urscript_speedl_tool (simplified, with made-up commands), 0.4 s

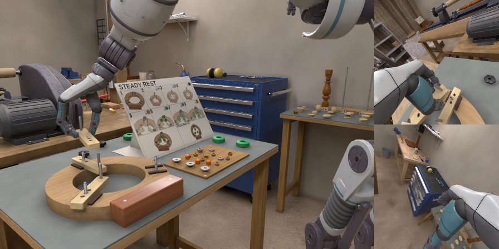R 532 -200 1516, 0 100 0, -5 0 100, 119, tips 21 -14 152, 30 130 154, 6 130 155. L -308 219 820, 0 100 1, 96 0 29, 28, tips 21 -30 153, 33 -82 154, 8 -74 155. Base. Camera 373, 0 24 97, 100 0 0

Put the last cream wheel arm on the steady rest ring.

right: speedl(in_tool([0.000, 0.000, 0.000, 0.00, 0.00, 0.00]), a=5)
right: rq_move(0)
right: set_thumb([0.000, 0.000, 0.000])
right: set_index([0.000, 0.000, 0.000])
right: set_middle([0.000, 0.000, 0.000])
left: speedl(in_tool([-0.057, 0.061, -0.001, 0.00, -0.01, -0.73]), a=5)
left: rq_move(227)
left: set_thumb([0.000, 0.000, 0.000])
left: set_index([0.000, 0.000, 0.000])
left: set_middle([0.000, 0.000, 0.000])
set_base([0.000, 0.000, 0.000])
